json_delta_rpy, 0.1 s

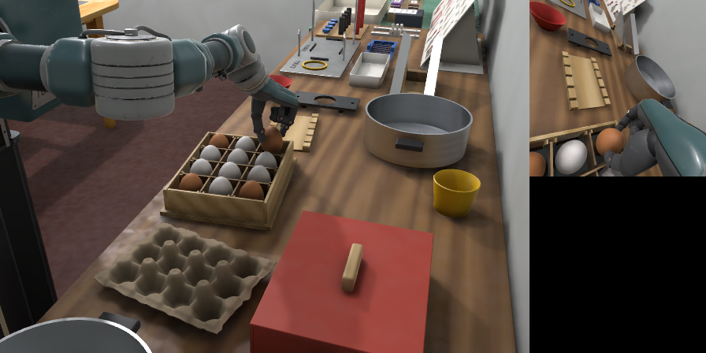R 454 217 87, -2 0 -100, 61 79 -1, 20, tips 15 23 124, 14 71 125, 7 45 63, -10 42 56, -22 41 51. Base. Camera 751 -740 566, -27 82 -50, 95 31 0

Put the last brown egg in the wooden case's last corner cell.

{"arm": {"position": {"x": 0.0, "y": 0.5, "z": -8.7}, "grip": 0.05}}
